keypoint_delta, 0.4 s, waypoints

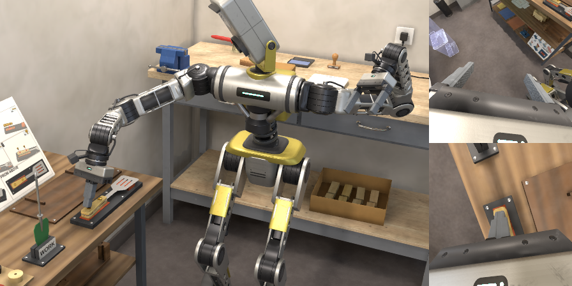R -350 900 1526, -18 93 -32, -86 0 50, 0. L 458 621 1646, -52 68 -52, -42 32 85, 110. Base. Camera 960, 1 41 91, 100 -3 0

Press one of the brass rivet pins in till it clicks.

R501505502497498498498498498 L500500501 B500500500
